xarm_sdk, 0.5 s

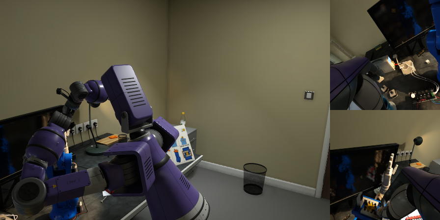R 529 -110 522, 35 21 -91, 50 -86 -1, 1, tips 15 34 125, 16 57 126, 7 44 68, -10 41 60. L 430 172 423, 0 0 -100, -100 0 0, 96, tips 15 12 123, 21 -106 124, 4 -106 125, -13 -107 122. Base. Camera -310 1037 908, 25 -94 -23, -97 -26 1
right.set_servo_cartesian([529.2, -109.7, 522.1, -179.6, -24.0, 30.0])
right.set_gripper_position(10)
right.move_thumb(15.4, 34.4, 125.2)
right.move_index(16.1, 57.4, 126.3)
right.move_middle(6.5, 43.7, 68.2)
right.move_ring(-9.9, 41.2, 60.2)
left.set_servo_cartesian([430.2, 172.0, 422.5, -179.9, 0.0, -89.9])
left.set_gripper_position(850)
left.move_thumb(15.1, 12.0, 123.1)
left.move_index(21.1, -105.7, 124.2)
left.move_middle(4.0, -106.2, 125.3)
left.move_ring(-12.5, -106.9, 121.5)
base.move(0.0, 0.0, 0.0)

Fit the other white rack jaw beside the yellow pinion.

right.set_servo_cartesian([530.8, -109.9, 518.1, -179.7, -21.1, 29.3])
right.set_gripper_position(0)
right.move_thumb(16.3, 40.6, 123.8)
right.move_index(17.0, 50.9, 124.3)
right.move_middle(6.5, 43.6, 68.0)
right.move_ring(-9.9, 41.3, 60.1)
left.set_servo_cartesian([430.3, 172.4, 422.7, -180.0, 0.0, -90.0])
base.move(-0.2, 0.0, 0.0)
